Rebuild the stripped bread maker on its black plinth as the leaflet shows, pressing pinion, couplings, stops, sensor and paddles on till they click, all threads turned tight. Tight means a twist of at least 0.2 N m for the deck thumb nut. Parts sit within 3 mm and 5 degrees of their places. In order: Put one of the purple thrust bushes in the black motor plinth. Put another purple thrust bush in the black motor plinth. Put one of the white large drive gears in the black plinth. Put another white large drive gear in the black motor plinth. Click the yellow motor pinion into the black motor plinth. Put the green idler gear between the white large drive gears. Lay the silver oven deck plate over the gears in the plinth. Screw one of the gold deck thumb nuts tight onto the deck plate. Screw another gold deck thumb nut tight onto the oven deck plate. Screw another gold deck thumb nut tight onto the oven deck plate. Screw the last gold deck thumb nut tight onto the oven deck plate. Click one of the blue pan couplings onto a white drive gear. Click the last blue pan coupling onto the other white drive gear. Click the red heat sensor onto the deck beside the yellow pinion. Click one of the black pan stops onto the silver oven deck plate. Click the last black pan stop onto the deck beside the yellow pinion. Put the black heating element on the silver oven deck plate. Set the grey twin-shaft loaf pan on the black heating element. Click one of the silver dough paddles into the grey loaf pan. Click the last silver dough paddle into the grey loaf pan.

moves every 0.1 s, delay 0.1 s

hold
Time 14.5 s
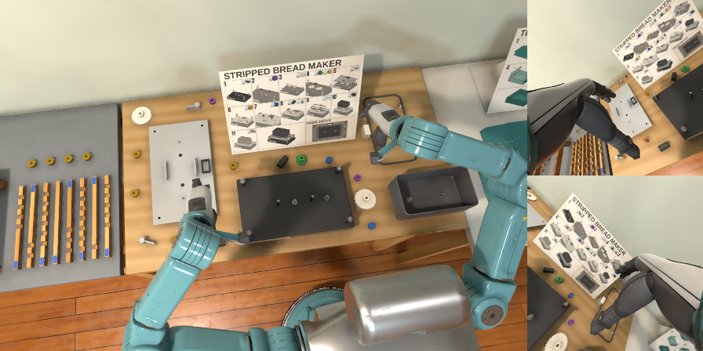C572 R563712349500600500477500597096t515488623i521606624m504606625e635693312 L465712301500600500523500403096t515512623i523394624m506394625e437708230

hold
Li501500500
Li502500500m501500500
Li502500500m502500500
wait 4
R501500500
R508501499t500506501i500494501m500494500
R517501498t500511501i500489501m500488500
R530502496t500511501i500488501m500488500
R540503495t500512500i500488500m500488500
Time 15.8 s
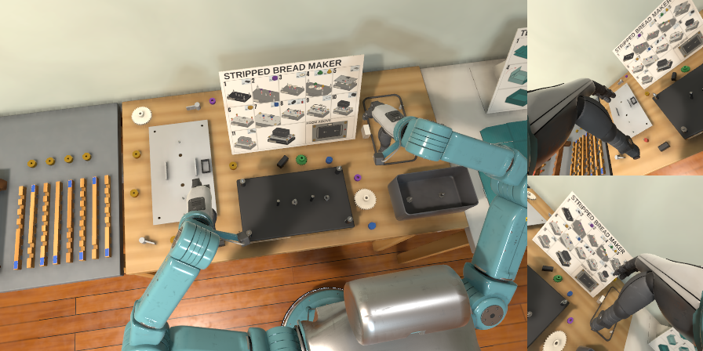C572 R568712348500600500477500597086t515496624i521597626m504598625e641695312 L465712301500600500523500403096t515512623i523394624m506394625e437708230

R548504494t500512500i500489500m500488500
R551504494t500512500i500489500m500488500e544512488
R550504494t500512500i500489500m500488500e542512485
R545503494t500511500i500489500m500488500
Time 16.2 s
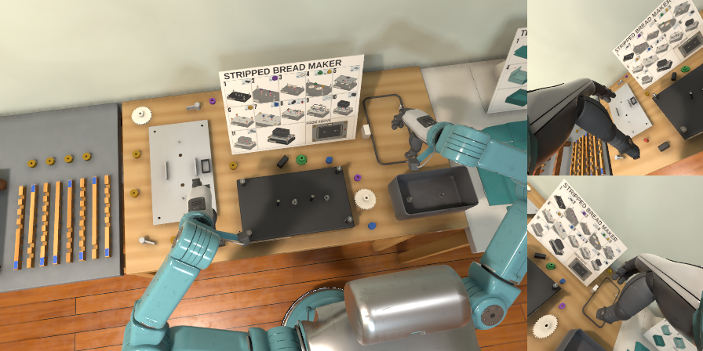C572 R588714346500600500477500597058t515510624i521583626m504583625e660700307 L465712301500600500523500403096t515512623i523394624m506394625e437708230

R534502496t500510500i500494500m500493500
R523501497t500502500i500494500m500495500
R511501498t500502500m500497500
Rt500499500i500498500m500499500
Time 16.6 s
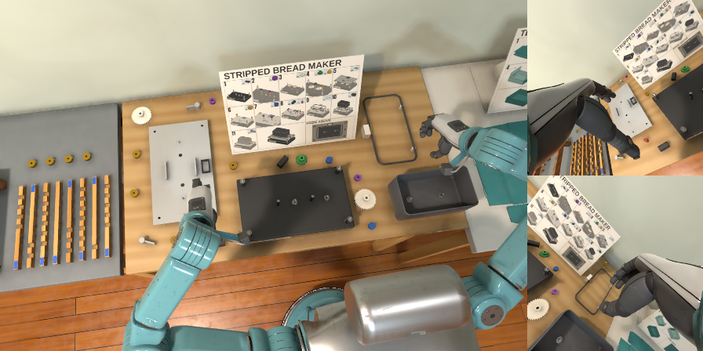C572 R601714344500600500477500597039t515519625i521573626m504573625e668704303 L465712301500600500523500403096t515512623i523394624m506394625e437708230

R500500501t501511498i500493498m500496499
R500500501t500502500i500499500m500499500
Rt500507499i500496499m500497499
R500497499t499497501i500503501m500501501e498502503 L500497499e499502505
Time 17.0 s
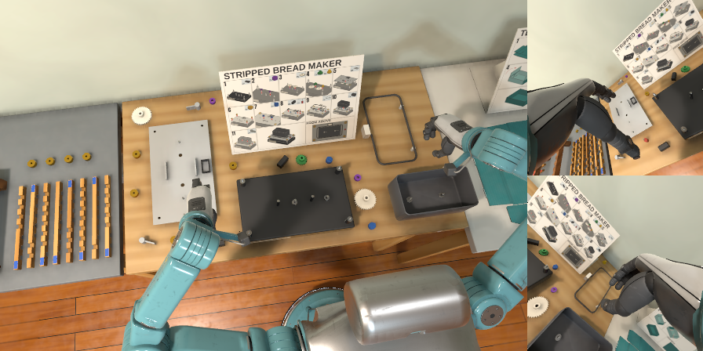C572 R602714344500600500477500597031t516524624i521569625m504571625e668704303 L465712301500600500523500403096t515512623i523394624m506394625e437708230

R500489498m500501500e493504510 L501489498e499502513
R500480498501500500500e488503514 L501481498e500499519
R500476499t500499500e485499513 L500476499501500500500e502495521
R500477500e484496511 L499477500e503494520
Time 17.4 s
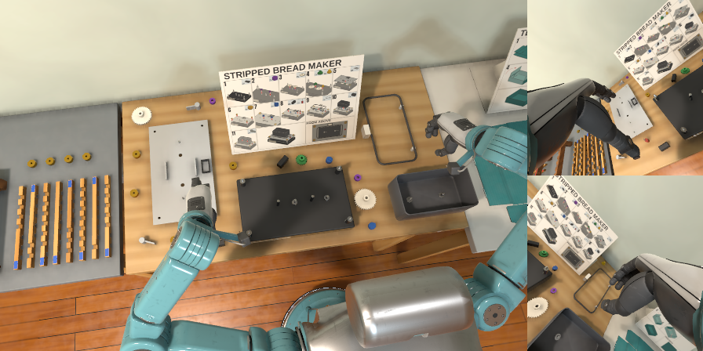C572 R602708343500600501477499597034t515522625i521571626m504571625e663705308 L465706300500600500523500403096t515512623i523394624m506394625e437708237

R500482501e486496508 L499482501499500500500e504494517
R499491502499500500500e491498505 L500491503e503496512
R499499503e495501503 L500498503e502499507
hold
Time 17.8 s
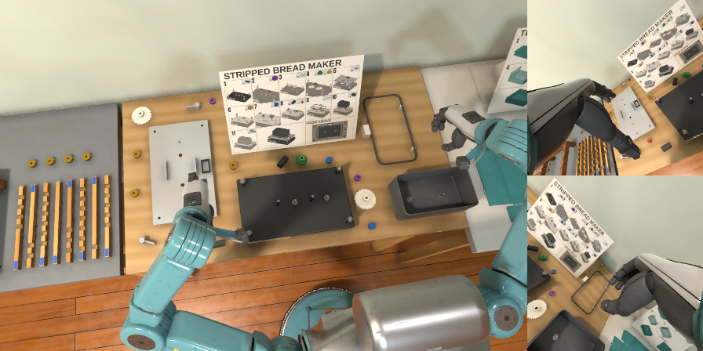C572 R602702344499600500477500597034t515522624i521571626m504571625e659704310 L465700301500600500523500403096t515512623i523394624m506394625e438706242

hold
hold
hold
hold
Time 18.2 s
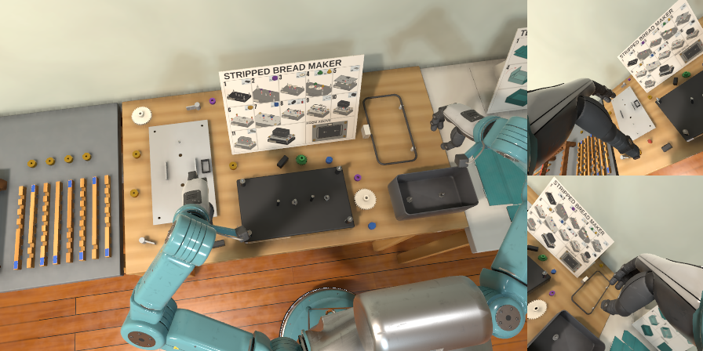C572 R602702344500600500477500597034t515522624i521571626m504571625e659704311 L465700301500600500523500403096t515512623i523394624m506394625e438706242

B500504495
B499512485
B498521474
B497529465
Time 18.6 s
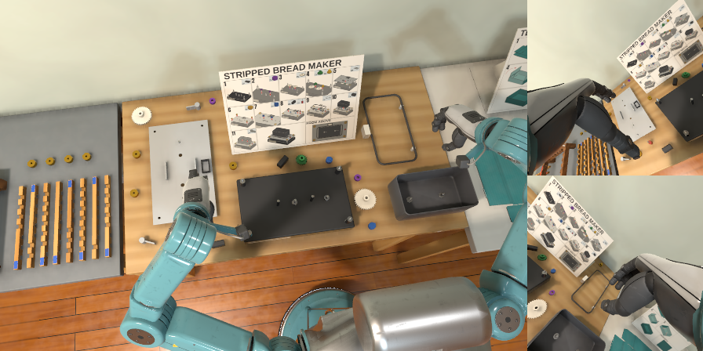C572 R603702342500600500480500598034t515522624i521571626m504571625e659704305 L465700303500600500520500402096t515512623i523394624m506394625e435706246

B497536456
B497543447
B498549439
B498554433
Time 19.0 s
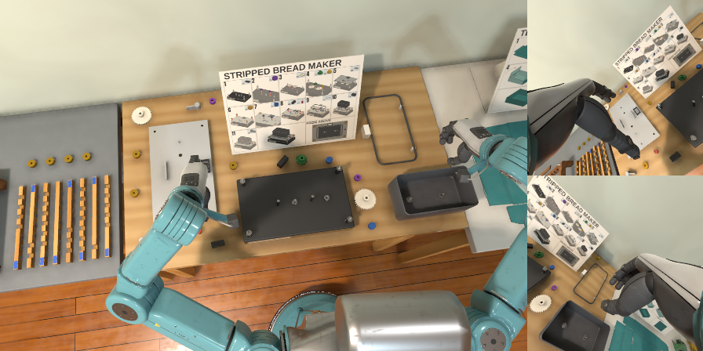C572 R605702331500600500494500600034t515522624i521571626m504571625e655704286 L463700313500600500506500400096t515512623i523394624m506394625e425706262

B497558428
R500500500 B497561425
B497563422
B498564421
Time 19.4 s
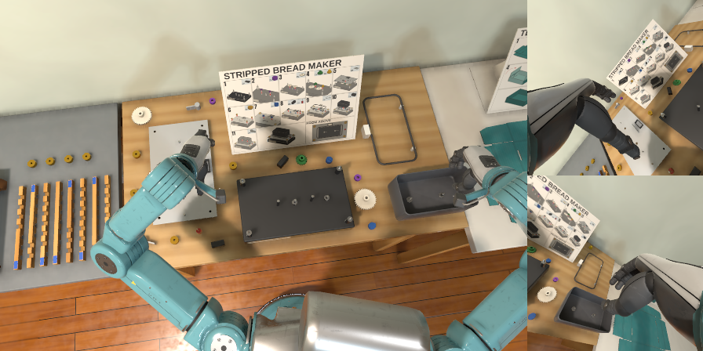C572 R606702315500600501516500599034t515522624i521571626m504571625e645704258 L464700328500600500484500401096t515512623i523394624m506394625e415706288

B498564421
B498562424
B497559427
B497555431
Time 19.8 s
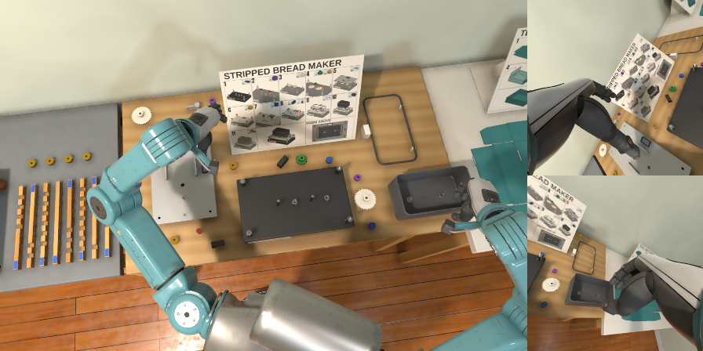C572 R603702298500600501539500592034t515522624i521571626m504571625e628704234 L468700345500600500461500408096t515512623i523394624m506394625e412706317

B498551437
B498545444
B497538452
B497531462
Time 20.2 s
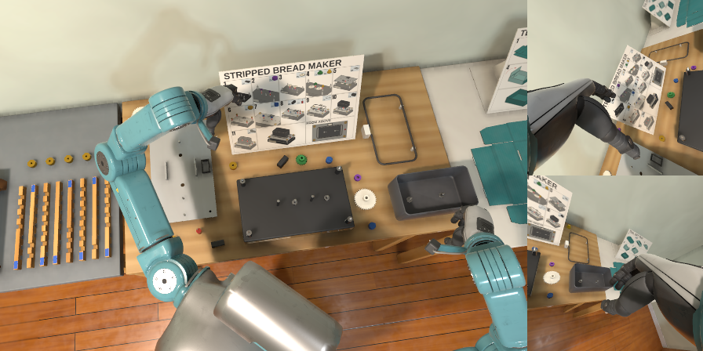C572 R599702285500600500556500583034t515522624i521571626m504571625e612704219 L474700356500600500444500417096t515512623i523394624m506394625e414706338

B498524471
B499515481
B499507491
hold
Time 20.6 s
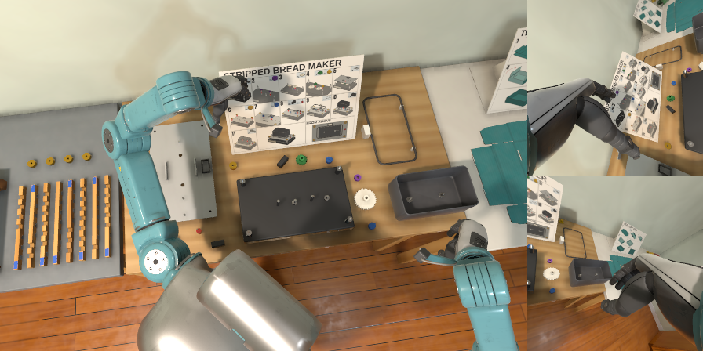C572 R596702280500600500562500578034t515522624i521571626m504571625e605704214 L477700361500600500438500422096t515512623i523394624m506394625e415706345

hold
hold
hold
hold
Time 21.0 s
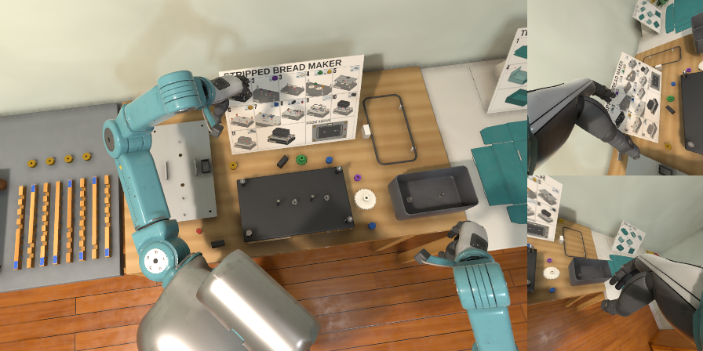C572 R596702280500600500562500578034t515522624i521571626m504571625e606704214 L477700361500600500438500422096t515512623i523394624m506394625e415706345

L495506501500501500500t500499500i501505501m500502500
L489513502500502500500t500493501i501510501m500507500e481507494
L481523503500504500500t500488501i500514501m500512500
L474531504500506500500t500485501i500512500m500512500
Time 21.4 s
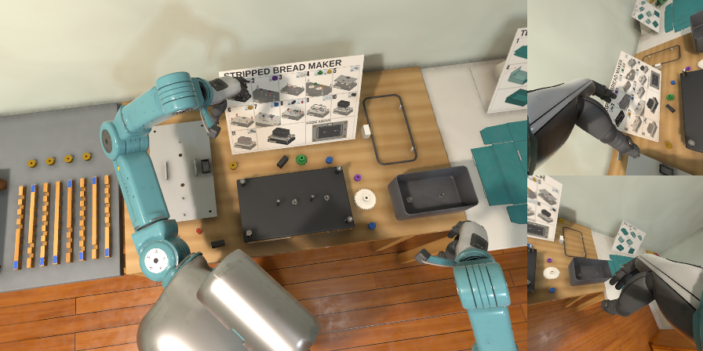C572 R596702280500600500562500578034t515522624i521571626m504571625e605704214 L474704361500600500436500423092t515508624i524403626m506398625e408710343

L470537505500507500500t500487500i500511500m500512500
L468539506500507500500t500488500i500511500m500512500
L467540506500508500500t500487500i500511500m500512500
L467540506499508500500t500487500i500512500m500512500
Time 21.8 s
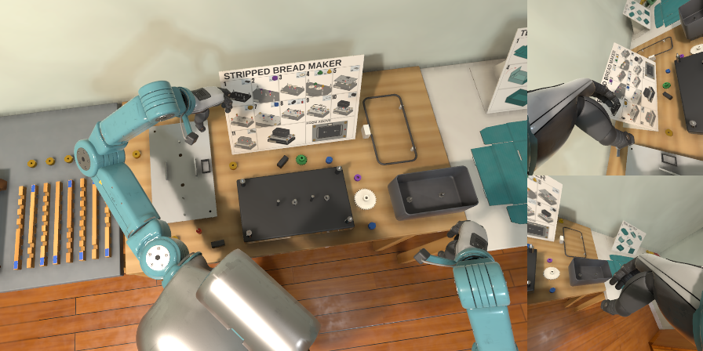C572 R596702280500600500562500578034t515522624i521571626m504571625e605704214 L462719364500600500429500430060t515491624i524417626m506414625e388718331

L469541508499507500500t500489500i500505500m500512500
L472541512500507500500t500497500i500505500m500505500e472502464
L479540521500508500500t500498500i500503500m500505500e484503478
L486538530500507499500t500501500i500501500m500501500e496503494
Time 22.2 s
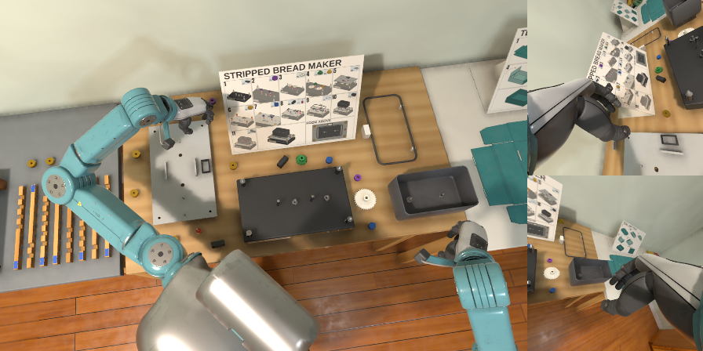C572 R596702280500600500562500578034t515522624i521571626m504571625e605704214 L449737368500600500421500438039t515481624i524426626m506426625e376719317

L495536537500506500500t501489498i499506499m500506499
L501533540500506500500t500499500i500501500m500501500
L504531542501506500500t500492499i500505499m500504499
L505531543501506500500t499503500i500498500m500499500
